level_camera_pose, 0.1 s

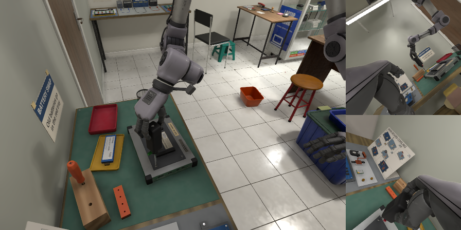R -64 448 429, -1 100 -1, -70 -2 -71, 35, tips 14 21 124, 23 71 125, 5 72 125, -12 43 56, -28 40 51. L 457 496 373, -68 73 -8, 73 68 8, 96, tips 15 12 123, 26 -105 124, 5 -106 125, -16 -106 122, -40 -102 103. Base. Camera 688, 0 66 75, 100 0 0
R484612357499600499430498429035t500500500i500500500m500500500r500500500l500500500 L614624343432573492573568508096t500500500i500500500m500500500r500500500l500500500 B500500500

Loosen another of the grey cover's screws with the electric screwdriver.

R484614358499600500430499429021t505542483i498479494m500479492 L614624344
